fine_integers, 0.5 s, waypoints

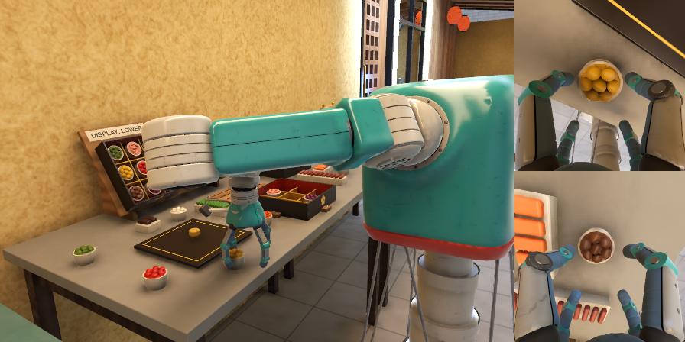R 518 -522 835, 0 1 -100, -91 42 1, 80, tips 0 -47 123, 47 0 123, 0 46 123, -46 0 123. L 344 284 808, 0 0 -100, 99 -16 0, 86, tips 0 50 123, 50 0 123, 0 -50 123, -50 0 123. Base. Camera -169 855 1188, 62 -74 -24, -77 -63 -4
51800,-52168,83541,-16985,26419,114,7969,0,-4683,12345,4703,0,12349,0,4625,12326,-4617,0,12301,34442,28422,80764,-23953,-20318,58,8593,0,4961,12333,4973,0,12299,0,-4972,12299,-4972,0,12299,0,0,0

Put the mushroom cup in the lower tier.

51796,-52165,83536,-16985,26420,115,7978,0,-4700,12345,4743,0,12349,0,4599,12335,-4581,0,12316,34443,28425,80782,-23953,-20320,60,5468,0,3354,12129,2747,0,12078,0,-2716,12038,-2716,0,12038,0,0,-3
